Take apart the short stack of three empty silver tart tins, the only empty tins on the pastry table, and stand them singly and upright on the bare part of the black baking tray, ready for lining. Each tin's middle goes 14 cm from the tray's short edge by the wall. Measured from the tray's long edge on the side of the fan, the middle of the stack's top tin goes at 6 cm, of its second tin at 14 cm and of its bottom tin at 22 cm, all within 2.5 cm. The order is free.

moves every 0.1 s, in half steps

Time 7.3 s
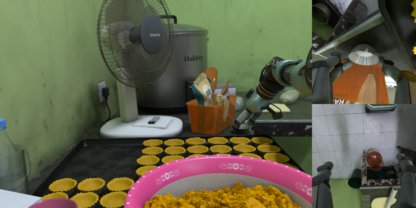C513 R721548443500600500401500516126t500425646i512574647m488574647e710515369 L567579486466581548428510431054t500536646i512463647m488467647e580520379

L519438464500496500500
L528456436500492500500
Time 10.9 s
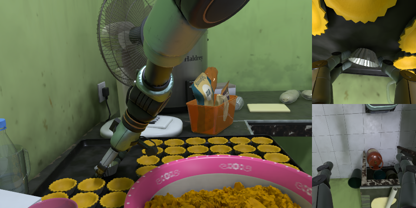C513 R721548443500600500401500516126t500425646i512574647m488574647e710515369 L464581422448581528466510407052t500535646i512466647m488466647e515486345

hold
hold
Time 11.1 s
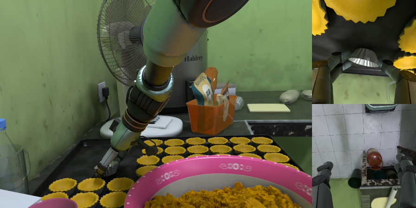C513 R721548443500600500401500516126t500425646i512574647m488574647e710515369 L464581422448581528466510407052t500535646i512466647m488466647e515486345

L503500497
L503502497
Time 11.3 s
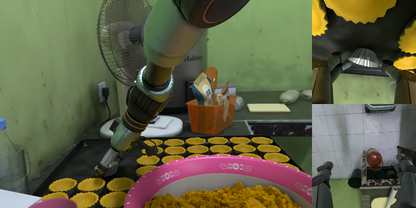C513 R721548443500600500401500516126t500425646i512574647m488574647e710515369 L465581422448581528466510407052t500535646i512466647m488466647e515486345

hold
hold
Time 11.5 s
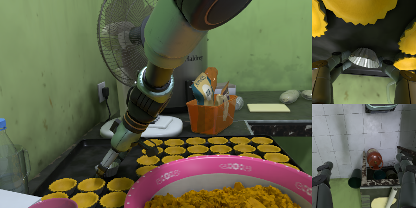C513 R721548443500600500401500516126t500425646i512574647m488574647e710515369 L465581422448581528466510407052t500535646i512466647m488466647e515486345

L500498497
hold
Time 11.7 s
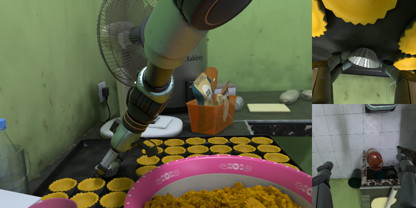C513 R721548443500600500401500516126t500425646i512574647m488574647e710515369 L465581422448581528466510407052t500535646i512466647m488466647e516486345

hold
Lt500501500i500499500m500499500
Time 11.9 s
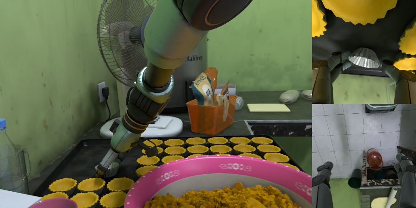C513 R721548443500600500401500516126t500425646i512574647m488574647e710515369 L465581422448581528466510407052t500535646i512466647m488466647e516486345

Lt500504500i500496500m500496500
Lt500506500i500494500m500494500
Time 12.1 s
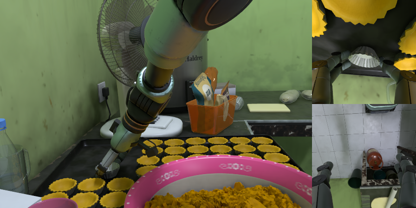C513 R721548443500600500401500516126t500425646i512574647m488574647e710515369 L465581422448581528466510407056t500537646i512464647m488464647e516486345

hold
hold
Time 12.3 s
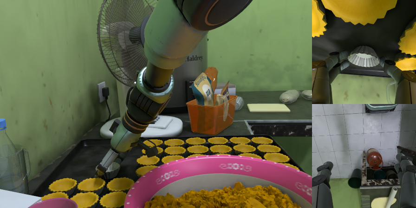C513 R721548443500600500401500516126t500425646i512574647m488574647e710515369 L465581422448581528466510407063t500541646i512460647m488461647e516486345

hold
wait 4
L502490499
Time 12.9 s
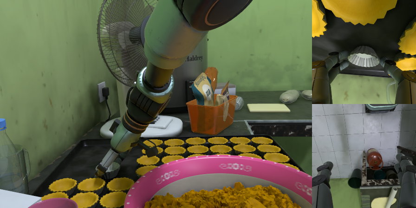C513 R721548443500600500401500516126t500425646i512574647m488574647e710515369 L465581422448581528466510407064t500541646i512460647m488460647e516486345

L500484500
L499486498
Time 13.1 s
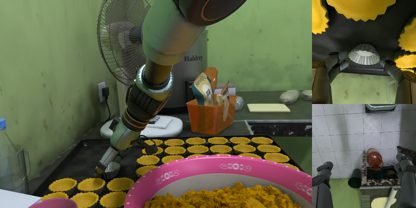C513 R721548443500600500401500516126t500425646i512574647m488574647e710515369 L464580422448581528466510407064t500541646i512460647m488460647e515485345

hold
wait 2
Lt500495500i500505500m500505500
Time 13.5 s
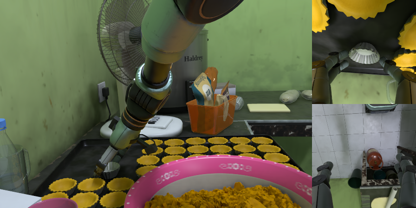C513 R721548443500600500401500516126t500425646i512574647m488574647e710515369 L464580422448581528466510407064t500541646i512460647m488460647e514484345

hold
Lt500495500m500505500
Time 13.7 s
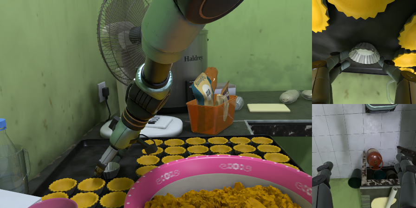C513 R721548443500600500401500516126t500425646i512574647m488574647e710515369 L464580422448581528466510407057t500538646i512463647m488464647e514484345

Lt500497499i500502499
hold
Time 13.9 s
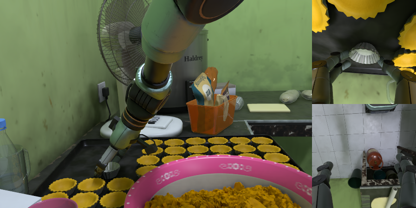C513 R721548443500600500401500516126t500425646i512574647m488574647e710515369 L464580422448581528466510407056t500537646i512463647m488465647e514484345

Lt500497499i500503499
Lt500498500
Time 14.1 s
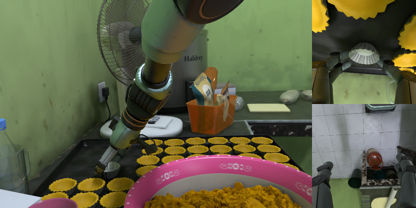C513 R721548443500600500401500516126t500425646i512574647m488574647e710515369 L464580422448581528466510407055t500536645i512463646m488465647e514484345

hold
hold
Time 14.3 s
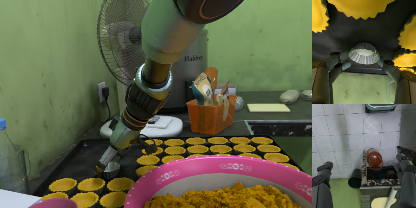C513 R721548443500600500401500516126t500425646i512574647m488574647e710515369 L464580422448581528466510407055t500537645i512463646m488465647e514484345

L502484499
L500470500
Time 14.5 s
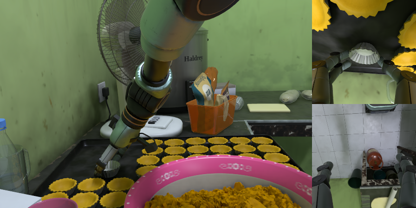C513 R721548443500600500401500516126t500425646i512574647m488574647e710515369 L464579422448581528466510407055t500537645i512463646m488465647e514483345

L500456510500502500500
L503454526500506500500
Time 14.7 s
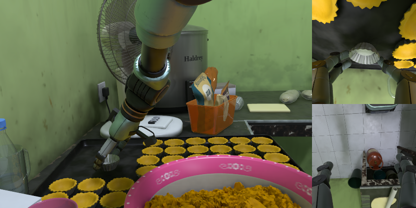C513 R721548443500600500401500516126t500425646i512574647m488574647e710515369 L464573424448581528465510407055t500537645i512463646m488465647e512478346

L506464552500516500500
L505484573500526500500
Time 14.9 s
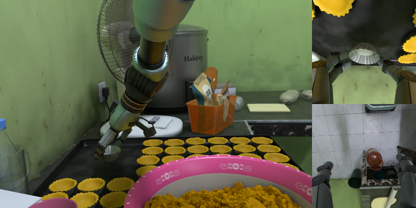C513 R721548443500600500401500516126t500425646i512574647m488574647e710515369 L465571431451581532458510410055t500537645i512463646m488465647e511477348

L504506574500526500500
L505522563501522502500
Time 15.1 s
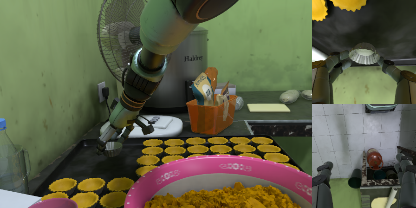C513 R721548443500600500401500516126t500425646i512574647m488574647e710515369 L465572439454581536450510414055t500537645i512463646m488465647e515484351

L506534536501514502500
L504538515
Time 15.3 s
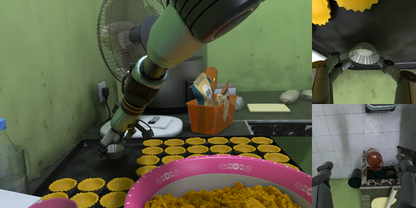C513 R721548443500600500401500516126t500425646i512574647m488574647e710515369 L465576443455581538446510416055t500537645i512463646m488465647e519491354

L503530500
L503518497
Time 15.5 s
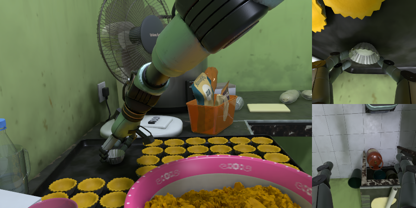C513 R721548443500600500401500516126t500425646i512574647m488574647e710515369 L465579443455581538446510416055t500537645i512463646m488465647e522494356

hold
hold
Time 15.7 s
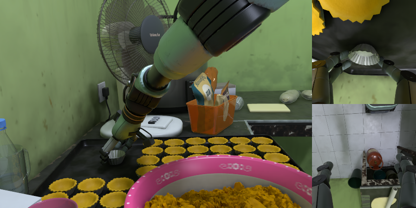C513 R721548443500600500401500516126t500425646i512574647m488574647e710515369 L466580443455581538446510416055t500536645i512463646m488465647e522496357

hold
hold
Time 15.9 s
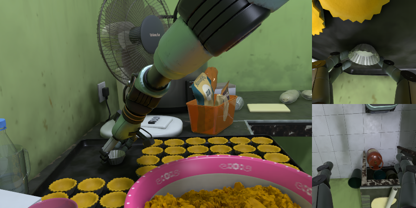C513 R721548443500600500401500516126t500425646i512574647m488574647e710515369 L466580443455581538446510416055t500536645i512463646m488465647e522495357

L499482493
L500470484500498500500
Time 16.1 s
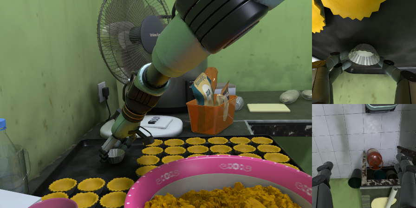C513 R721548443500600500401500516126t500425646i512574647m488574647e710515369 L465578442455581538446510416055t500536645i512463646m488465647e522494356

L501470466500490500500
L500480446500482500500
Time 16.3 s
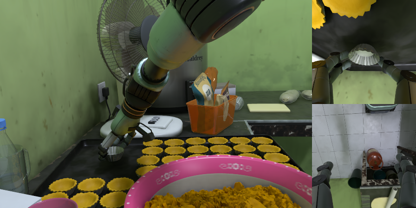C513 R721548443500600500401500516126t500425646i512574647m488574647e710515369 L465576440454581537449510415055t500536645i512463646m488465647e518491353

L496490429500476500500
L496498426502474499500
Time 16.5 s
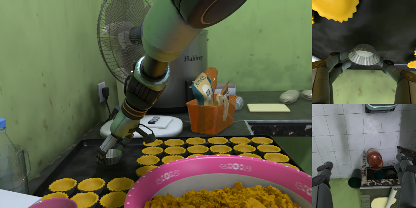C513 R721548443500600500401500516126t500425646i512574647m488574647e710515369 L464576430450581532458510410055t500536645i512463646m488465647e515486349

L498508437502480499500
L499516454500488500500
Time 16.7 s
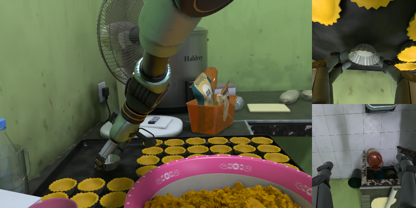C513 R721548443500600500401500516126t500425646i512574647m488574647e710515369 L464576425449581530463511408055t500536645i512463646m488465647e513482346

L500520474
L501518489
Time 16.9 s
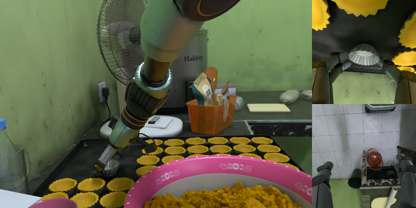C513 R721548443500600500401500516126t500425646i512574647m488574647e710515369 L464579422448581528465510407055t500536645i512463646m488465647e514484345

L500510497
L502500499
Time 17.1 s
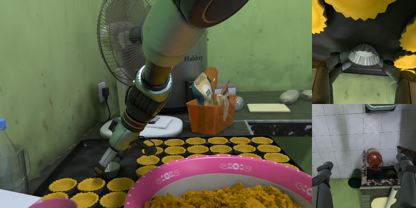C513 R721548443500600500401500516126t500425646i512574647m488574647e710515369 L464580423448581528465510407055t500536645i512463646m488465647e515486345

hold
Lt500498499m500502499
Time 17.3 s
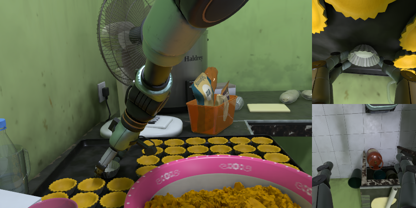C513 R721548443500600500401500516126t500425646i512574647m488574647e710515369 L464580423448581528465510407054t500536646i512464646m488465647e515486345

Lt500498500m500501500
Lt500499500i500501500
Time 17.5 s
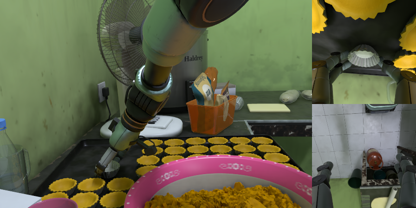C513 R721548443500600500401500516126t500425646i512574647m488574647e710515369 L464580422448581528465510407053t500536645i512464646m488466647e515486345

Lt500501500i500499500m500498500
Lt500503500i500497500m500497500
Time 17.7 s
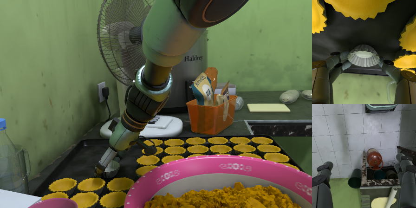C513 R721548443500600500401500516126t500425646i512574647m488574647e710515369 L464580422448581528465510407054t500536645i512464646m488466647e515486345

Lt500504500i500496500m500495500
Lt500504500i500496500
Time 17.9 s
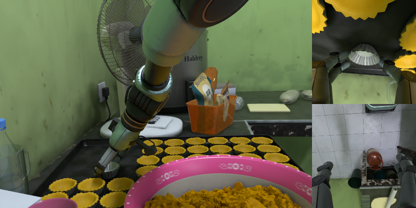C513 R721548443500600500401500516126t500425646i512574647m488574647e710515369 L464580423448581528465510407059t500539645i512462646m488463647e515486345

Lt500503500m500496500
Li500499500m500498500
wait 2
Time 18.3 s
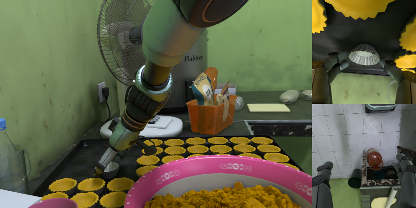C513 R721548443500600500401500516126t500425646i512574647m488574647e710515369 L464580423448581528465510407063t500541645i512460646m488460647e515486345

hold
L505492496
L507488496
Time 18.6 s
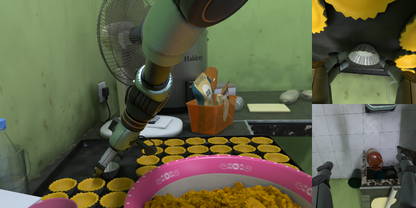C513 R721548443500600500401500516126t500425646i512574647m488574647e710515369 L464580422448581528465510407063t500541645i512460646m488460647e515485345

hold
hold
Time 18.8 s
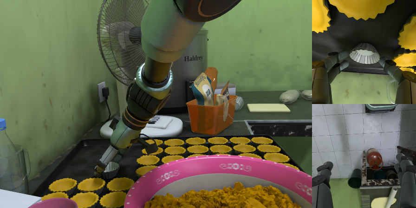C513 R721548443500600500401500516126t500425646i512574647m488574647e710515369 L465579422448581528465510407063t500541645i512460646m488460647e514484345

hold
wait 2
L500498497
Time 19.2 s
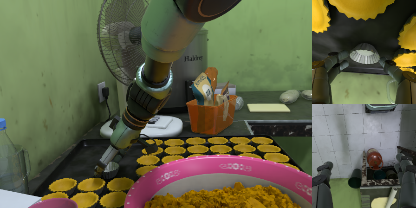C513 R721548443500600500401500516126t500425646i512574647m488574647e710515369 L465579422448581528465510407063t500541645i512460646m488460647e514484345

hold
L502496499500498500500
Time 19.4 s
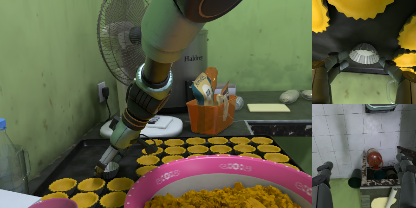C513 R721548443500600500401500516126t500425646i512574647m488574647e710515369 L464579422448581528465510407063t500541645i512460646m488460647e514484345

L502496499
hold
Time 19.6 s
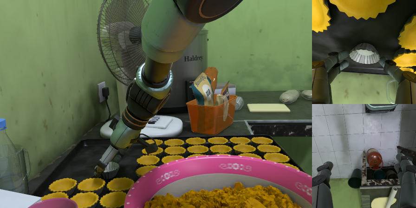C513 R721548443500600500401500516126t500425646i512574647m488574647e710515369 L464579422448581527466510406063t500541645i512460646m488460647e514484345

Lt500496500i500504500m500504500
Lt500495500i500505500m500505500
Lt500495500m500505500
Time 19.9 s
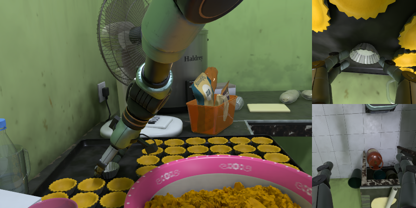C513 R721548443500600500401500516126t500425646i512574647m488574647e710515369 L464579422448581528466510406059t500538645i512462646m488463647e514484345

Lt500498500i500502500m500502500
Lt500498500
Lt500497500i500503500m500501500
hold
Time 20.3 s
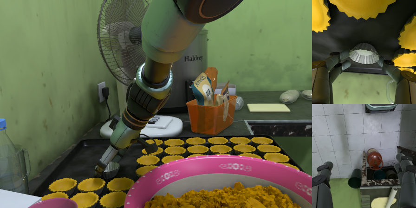C513 R721548443500600500401500516126t500425646i512574647m488574647e710515369 L464579422448581528466510406055t500537646i512463646m488465647e514484345

hold
L500484497
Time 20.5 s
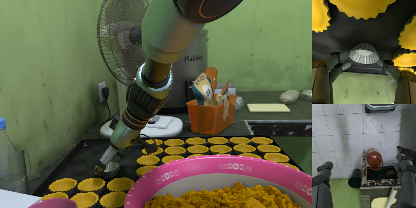C513 R721548443500600500401500516126t500425646i512574647m488574647e710515369 L464579422448581528466510406055t500536646i512463647m488465647e514484345

L502470499
L502458509500504500500
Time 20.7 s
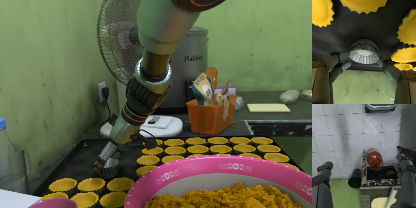C513 R721548443500600500401500516126t500425646i512574647m488574647e710515369 L464576423448581528466510407055t500536646i512463647m488465647e513481346

L505454525500508500500
L506466552500516500500
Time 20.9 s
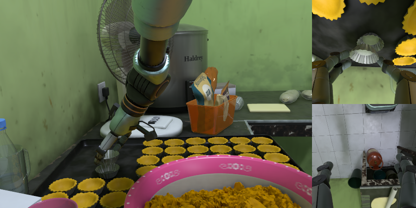C513 R721548443500600500401500516126t500425646i512574647m488574647e710515369 L465572425449581529464510407055t500536646i512463647m488465647e510475347

L507484572500524500500
L507504572500526500500
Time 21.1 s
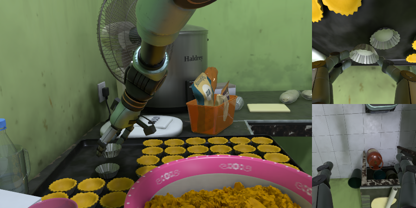C513 R721548443500600500401500516126t500425646i512574647m488574647e710515369 L465571433451581533456510411055t500536646i512463647m488465647e512479349

L505518560500524500500
L505534537
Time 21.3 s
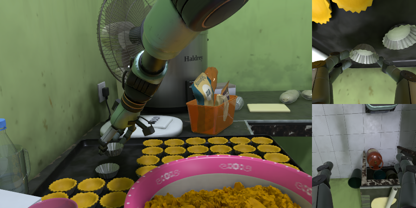C513 R721548443500600500401500516126t500425646i512574647m488574647e710515369 L466573440455581537448510415055t500536646i512463647m488465647e516487352

L504538515501506502500
L504530502
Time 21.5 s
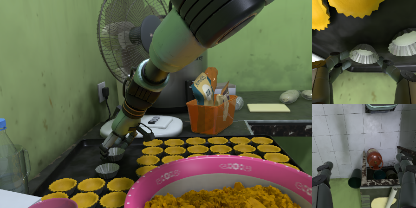C513 R721548443500600500401500516126t500425646i512574647m488574647e710515369 L466578442456581538446510416055t500536646i512463647m488465647e520492355

L503518497
hold
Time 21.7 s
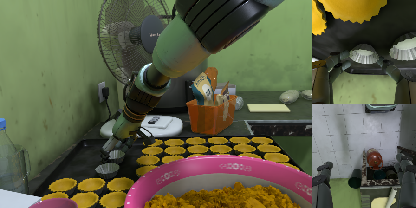C513 R721548443500600500401500516126t500425646i512574647m488574647e710515369 L466580442455581538446510416055t500536646i512463647m488465647e522495356

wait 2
Lt500499500i500502500
Lt500501500i500501500
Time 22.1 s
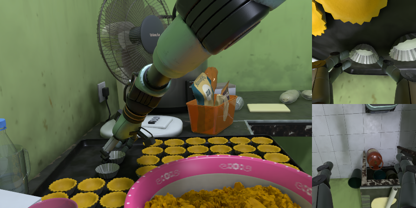C513 R721548443500600500401500516126t500425646i512574647m488574647e710515369 L466580442455581539446510416056t500537646i512463647m488465647e522495356

Lt500502500i500498500m500498500
Lt500503500i500497500m500497500
Lt500504500i500496500m500495500
hold
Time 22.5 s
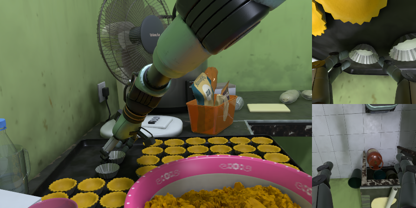C513 R721548443500600500401500516126t500425646i512574647m488574647e710515369 L466580442455581538446510416060t500539646i512461647m488463647e522495356

Li500499500m500497500
hold
L502496499i500501500
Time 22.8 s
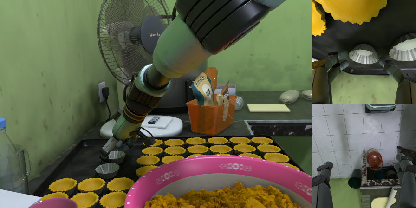C513 R721548443500600500401500516126t500425646i512574647m488574647e710515369 L466580442455581538446510416064t500541646i512459647m488461647e522495356

L503492500
hold
